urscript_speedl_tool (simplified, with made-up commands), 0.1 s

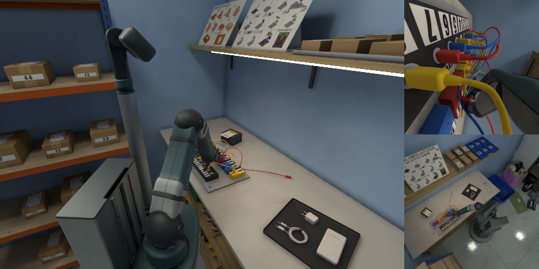R 99 672 1045, 64 64 41, -37 -21 90, 1, tips 16 34 124, 16 57 125, 7 44 63. Base. Camera 742, -1 45 89, 100 3 0

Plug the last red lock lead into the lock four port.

speedl(in_tool([0.013, -0.001, 0.002, 0.00, 0.00, 0.00]), a=5)
rq_move(255)
set_thumb([0.000, 0.000, 0.000])
set_index([0.000, 0.000, 0.000])
set_middle([0.000, 0.000, 0.000])
set_base([0.000, 0.000, 0.00])
